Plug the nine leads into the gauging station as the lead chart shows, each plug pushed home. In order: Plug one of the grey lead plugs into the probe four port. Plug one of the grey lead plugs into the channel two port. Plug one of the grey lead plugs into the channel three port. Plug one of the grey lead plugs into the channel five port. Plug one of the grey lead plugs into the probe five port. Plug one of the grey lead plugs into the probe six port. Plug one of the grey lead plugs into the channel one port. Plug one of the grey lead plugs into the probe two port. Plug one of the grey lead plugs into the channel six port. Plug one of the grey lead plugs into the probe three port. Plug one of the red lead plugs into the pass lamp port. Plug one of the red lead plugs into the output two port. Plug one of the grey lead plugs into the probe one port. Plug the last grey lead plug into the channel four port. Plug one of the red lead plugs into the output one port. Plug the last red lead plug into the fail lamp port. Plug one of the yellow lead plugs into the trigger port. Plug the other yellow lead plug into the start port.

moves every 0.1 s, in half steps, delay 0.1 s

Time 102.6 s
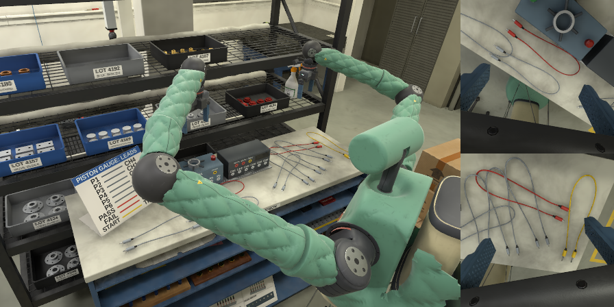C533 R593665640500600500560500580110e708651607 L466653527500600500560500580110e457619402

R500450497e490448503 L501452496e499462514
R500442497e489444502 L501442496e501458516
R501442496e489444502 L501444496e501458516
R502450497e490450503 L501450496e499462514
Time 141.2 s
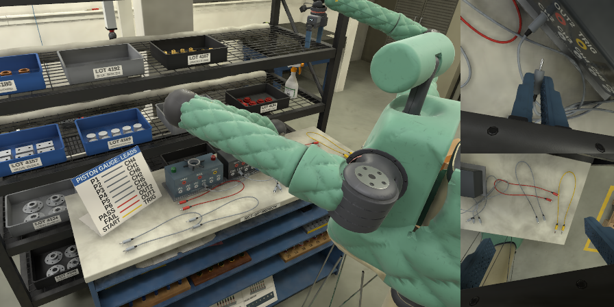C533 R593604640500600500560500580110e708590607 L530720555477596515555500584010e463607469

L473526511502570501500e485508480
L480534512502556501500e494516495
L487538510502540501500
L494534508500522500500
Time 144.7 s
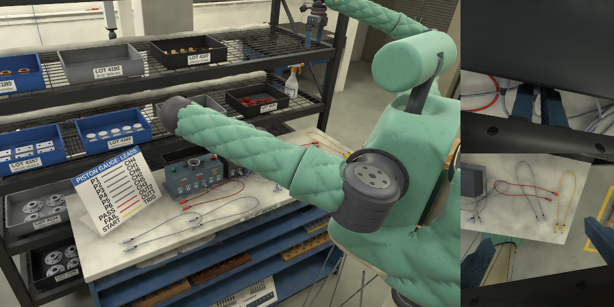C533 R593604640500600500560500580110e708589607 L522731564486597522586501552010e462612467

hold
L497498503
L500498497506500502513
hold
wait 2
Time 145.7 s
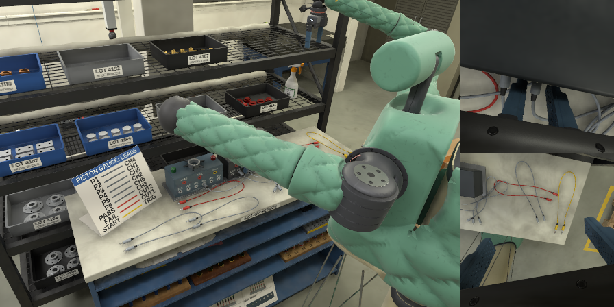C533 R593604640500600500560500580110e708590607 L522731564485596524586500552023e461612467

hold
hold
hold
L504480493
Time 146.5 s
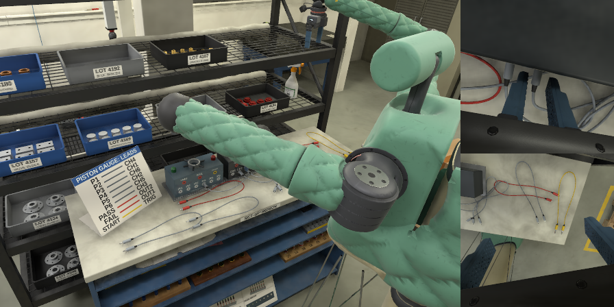C533 R593604640500600500560500580110e708590607 L523725562484596523583500556023e461609466

L531470484495428496500
L534482487497422495500
L534492487498422496500
L534496487498422496500
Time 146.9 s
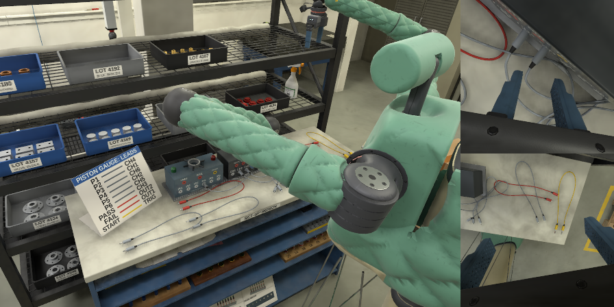C533 R593604640500600500560500580110e708590607 L529718560478597512548500588036e464607470

L531496487498420496500e522528536
L529496487501422496500e515524526
L532496490501420496500e515530526
L530500489501420496500e512538520
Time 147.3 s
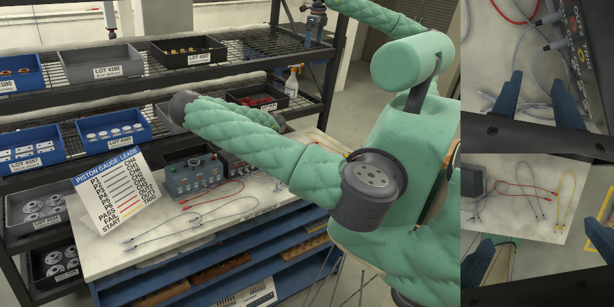C533 R592604640500600500560500580110e708589607 L535718558478598499494500600036e467611475

L529496490502422494500e509532515
L529498487504422495500
L527496489504420495500
L527500489503422497500
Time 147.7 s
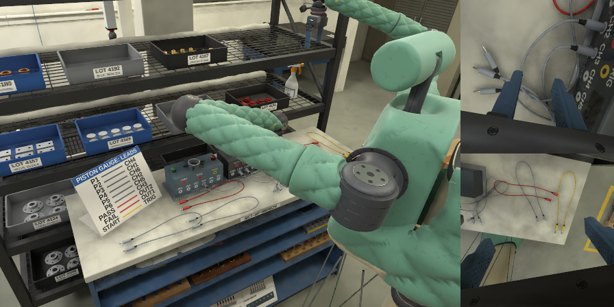C533 R593604640500600500560500580110e708589607 L541718556485598489441500581036e468616477

L529498490504422498500
L532500490504420498500
L532500490506420499500e502520501
L530500489506422499500e500516503
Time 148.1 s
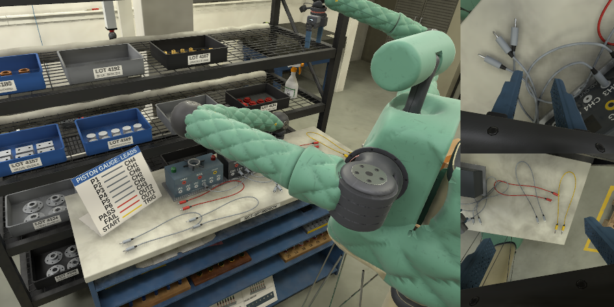C533 R593604640500600500560500580110e708589607 L547718554494599486407500537036e467621477

L530500489506422499500e498520499
L532500490506420499500e500520503
L534512487504422501500e502528504
L536508491506424502500e505516509
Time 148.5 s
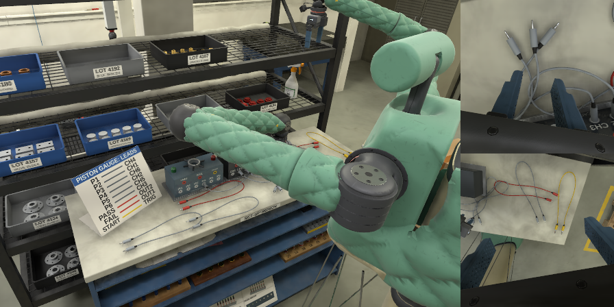C533 R593604640500600500560500580110e708589607 L554720552503599489403500475036e467623476

L533516488504430501500
L528520492503440503500
L518526491503452503500
L511526493502470501500
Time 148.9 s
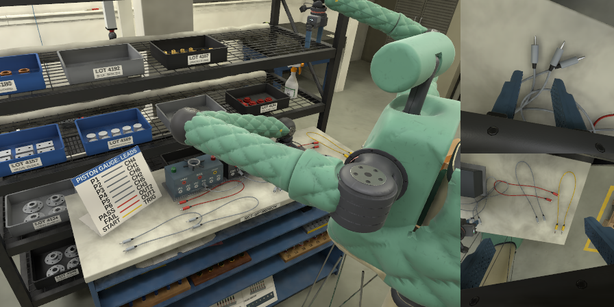C533 R593604640500600500560500580110e708590607 L560723551505600493422500438036e467626476

L504524495
L501514496500498500500
hold
hold
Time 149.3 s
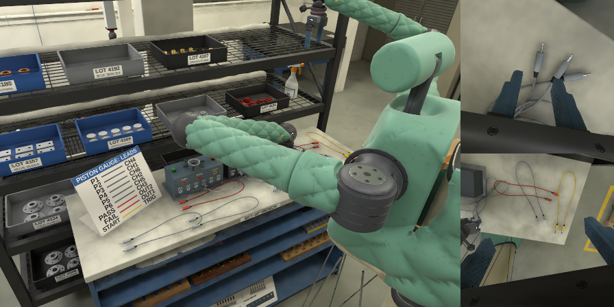C533 R593604640500600500560500580110e708590607 L561728551505600495431500428036e468629477

hold
L504510495497500495488
L508522494490498490500
L508534491487498484500
L508534491487500484500
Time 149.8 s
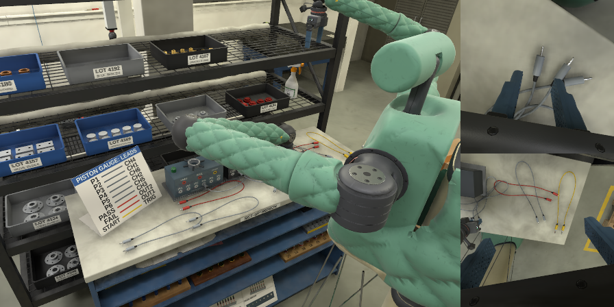C533 R593604640500600500560500580110e708590607 L562730550509599492431500427030e468633476

L508532491489500488500
L506522492494500492500
L505514494
hold
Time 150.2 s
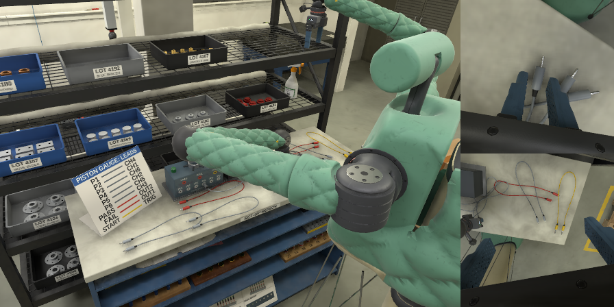C533 R592604640500600500560500580110e708590607 L563737549517597484432500427024e468641475

hold
L500498497
L500498497500500500476
hold
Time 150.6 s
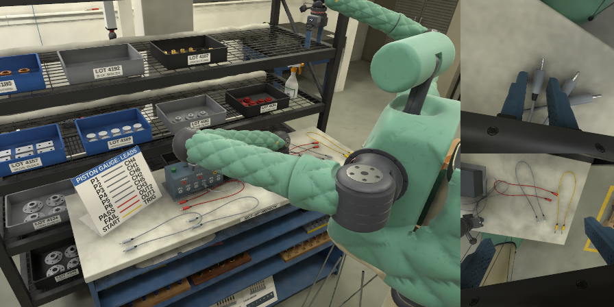C533 R593604640500600500560500580110e708590607 L563738549518597484432500427024e468642475

hold
hold
hold
hold
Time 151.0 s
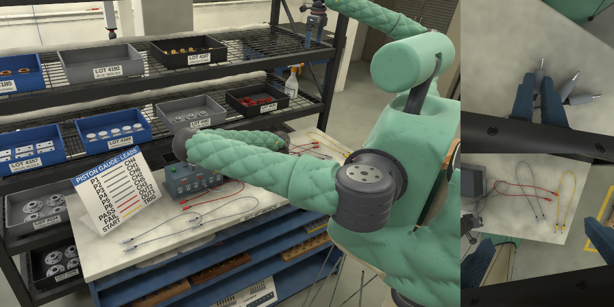C533 R593604640500600500560500580110e708590607 L563738549518597484432500427010e468642475

L500480497
L500462497500504500500
L497450500500524500500
L497454500500546500500
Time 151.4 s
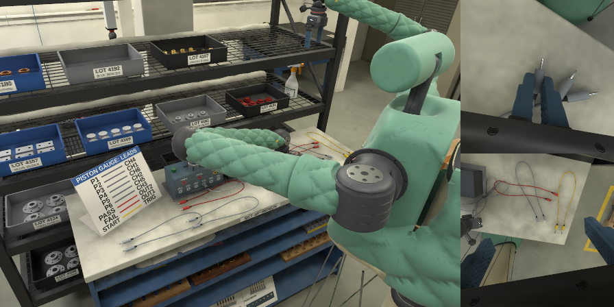C533 R593604640500600500560500580110e708590607 L563735549518597484431501428010e467640475

L495456503500564500500
L489460507500574500500
L488466508500580500500e525470533
L488470508502580501500e528466536
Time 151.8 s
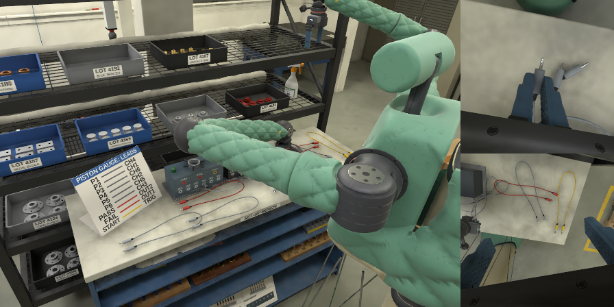C533 R593604640500600500560500580110e708590607 L562726550509597477405501467010e470632480

L485472509502580501500
L485476509500578500500
L481478510500580500500
L481484510500580500500
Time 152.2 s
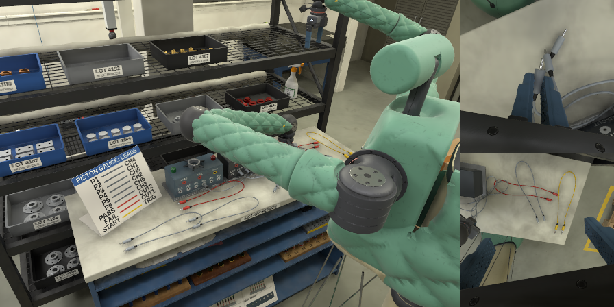C533 R593604640500600500560500580110e708590607 L559721552497597476401501516010e473627484

L481488513502578501500
L483488514500580500500
L481490513500580500500
L479492513502578501500e506478508
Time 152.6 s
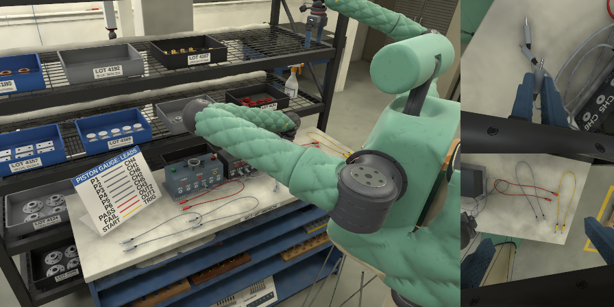C533 R593604640500600500560500580110e708590607 L555719556484597482426501567010e475622486

L479496513502580501500
L479496513500580500500
L481502513500580500500
L479496516501580498500
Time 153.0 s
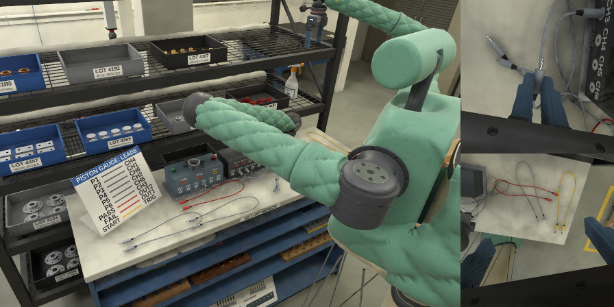C533 R593604640500600500560500580110e708589607 L551719559477597493473500596010e475616486

L479498516501580498500
L477500515500578500500
L477506515502580501500
L479512516502580501500
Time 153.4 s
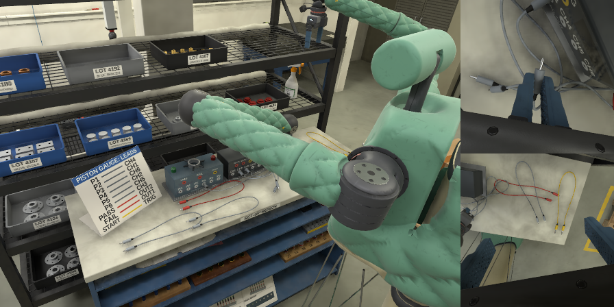C533 R593604640500600500560500580110e708589607 L546719563477597508535500594010e472612481

L480520515501578498500
L486524514501572498500
L488530508500556500500
L494534508500542500500
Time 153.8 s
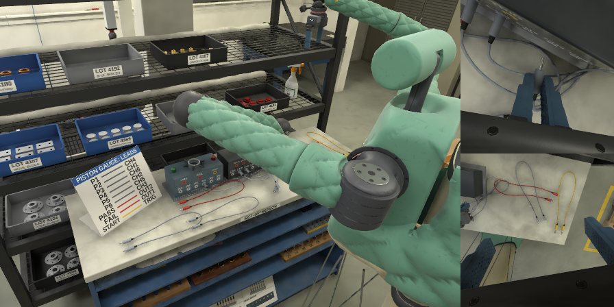C533 R593604640500600500560500580110e708589607 L542724567485597519577500563010e469614478

L496532507500524500500
L496526505
L498514499
L500504497
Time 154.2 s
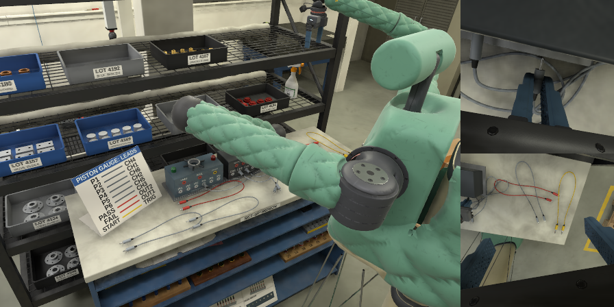C533 R593604640500600500560500580110e708589607 L541731568488597520586500551010e469617478

hold
hold
L499496502
L496496505
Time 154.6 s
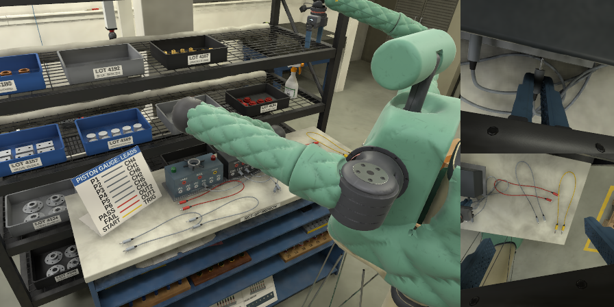C533 R593604640500600500560500580110e708589607 L541731568488597521586500552010e469617478

L495496506
L495496506
L494496508
L495496506
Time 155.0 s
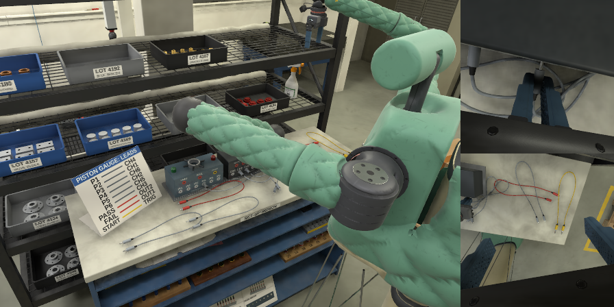C533 R593604640500600500560500580110e708589607 L540731570488597520586500552010e469617478

hold
hold
hold
hold
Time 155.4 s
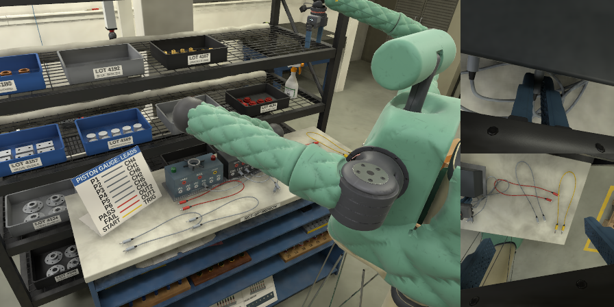C533 R593604640500600500560500580110e708589607 L539731571488597520586500552010e469618478

L495498506
L491496514
L489496517
L488496518
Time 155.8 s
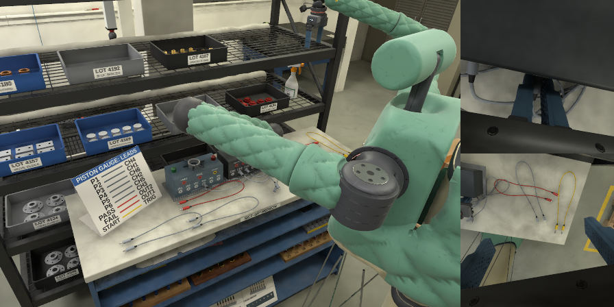C533 R593604640500600500560500580110e708589607 L539731572488597520586500552010e469618479

hold
L492498509
hold
hold
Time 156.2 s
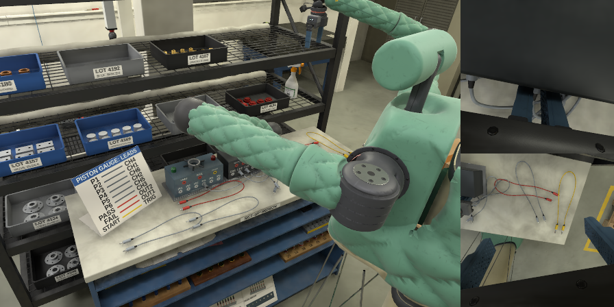C533 R593604640500600500560500580110e708589607 L538731573488598519586500552010e470618479

hold
hold
L497498503
L500498497504500501513
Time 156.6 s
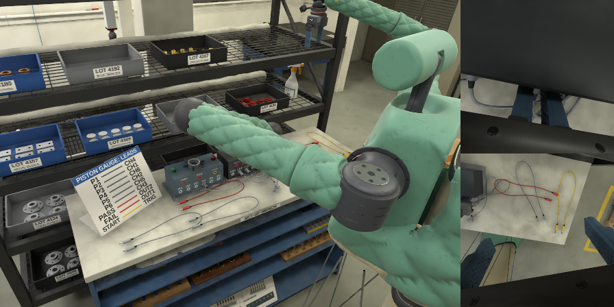C533 R593604640500600500560500580110e708589607 L538731573488598519586500552010e470618479

L501498496
hold
hold
hold
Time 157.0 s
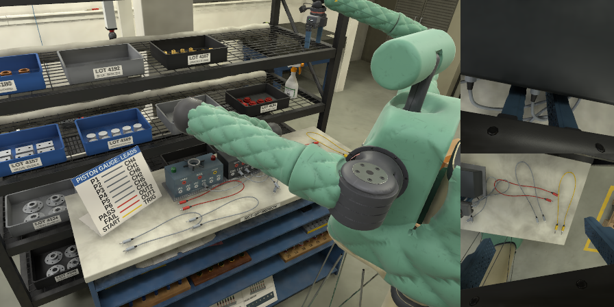C533 R592604640500600500560500580110e708589607 L538731573488597520586500552023e469618479

L501494496502500501500
hold
hold
hold
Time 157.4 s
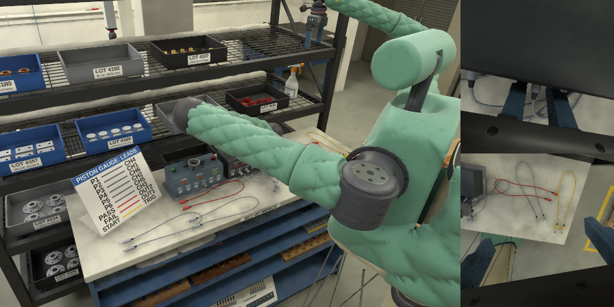C533 R593604640500600500560500580110e708589607 L538731573488597521586500552023e469618479

L504480493
L507460488500496500500
L507448485498476499500
L508452484498452499513
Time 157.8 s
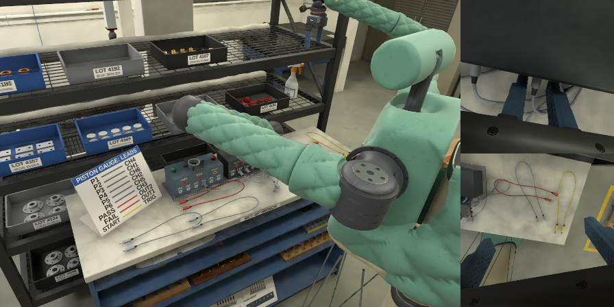C533 R593604640500600500560500580110e708589607 L539726572487597520584500554023e469614478

L511460480497430497500
L512472479497420497500e518506522
L513482477498414496500e516512521
L513492475498416496500e513522519
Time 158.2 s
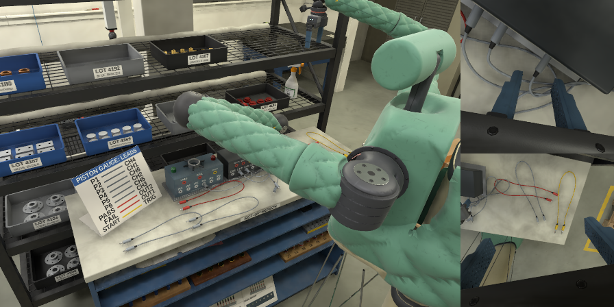C533 R593604640500600500560500580110e708589607 L541719569481598511549500587036e471613480

L514496473498416496500e508526512
L513496475499416494500e508530512
L513496475501414496500
L512494476501416496500
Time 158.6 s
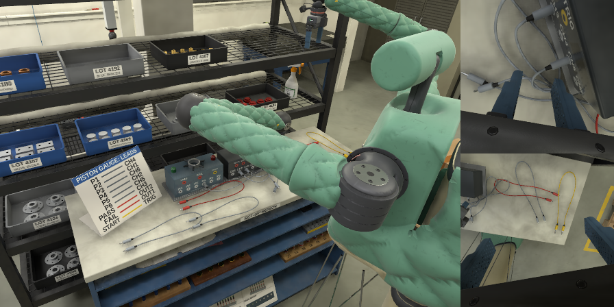C533 R593605640500600500560500580110e708590607 L543719564482598500498500600036e471616481

L513502475501416496500
L513498477503414497500
L512498476503414497500
L512500476504416495500e492524491
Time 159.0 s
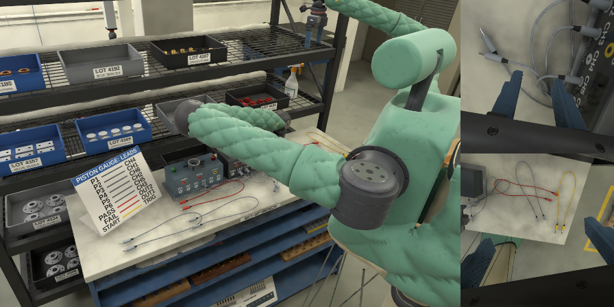C533 R593604640500600500560500580110e708589607 L546719560487599491441500581036e470621479

L512500476505416497500e490520490
L515500476504416498500
L516504474504416498500
L515506476506416499500
